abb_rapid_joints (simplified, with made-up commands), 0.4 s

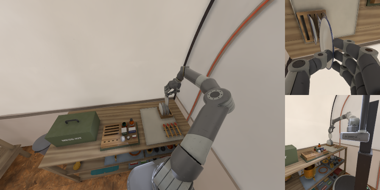R joints 65 59 62 67 -57 84 -114, 675 -322 343, 21 24 -95, 21 93 29, 0, tips 0 -11 175, 30 9 177, 0 12 178, -30 9 177. Torso joints 839. Base. Camera 22 133 958, 74 -21 -64, -27 -96 0
MoveAbsJ [65.2,58.9,61.9,67.3,-57.2,83.8,-114.0], v10, fine, tool0;
g_MoveTo 0.0;
Set_thumb [0.0,-11.4,175.0];
Set_index [30.3,8.8,177.4];
Set_middle [0.0,11.5,177.7];
Set_ring [-30.3,8.7,177.4];
Set_torso [839.5];
Set_base [0.0,0.0,0.0];

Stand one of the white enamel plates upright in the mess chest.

MoveAbsJ [68.6,50.3,65.4,87.2,-50.8,66.9,-84.4], v300, fine, tool0;
Set_thumb [0.0,5.2,166.9];
Set_index [30.3,1.6,174.2];
Set_middle [0.0,0.7,173.0];
Set_ring [-30.3,1.6,174.2];
Set_torso [840.3];
